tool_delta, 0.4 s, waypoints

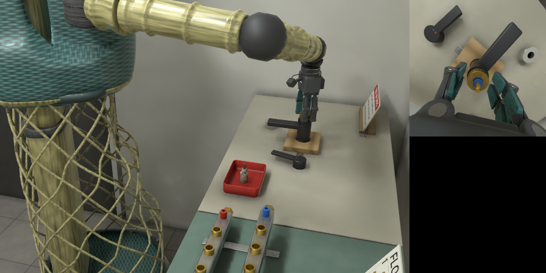R 353 719 1524, 0 100 0, -11 0 99, 56. Base. Camera 842, 0 47 88, 100 0 0

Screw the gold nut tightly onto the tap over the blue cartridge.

R500500500500500500445 B500500500
